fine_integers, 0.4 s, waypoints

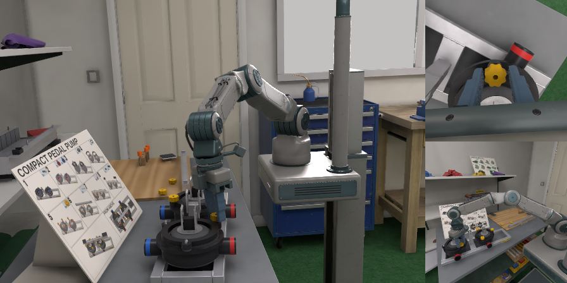R 385 596 979, -8 4 -100, -48 87 7, 34. Base. Camera 434 1627 1399, -5 -97 -22, -100 6 -4
38475,59563,97871,7669,-29698,-853,3351,0,0,0

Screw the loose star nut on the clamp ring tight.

38475,59563,97871,10415,-29692,-57,3351,50,4,1
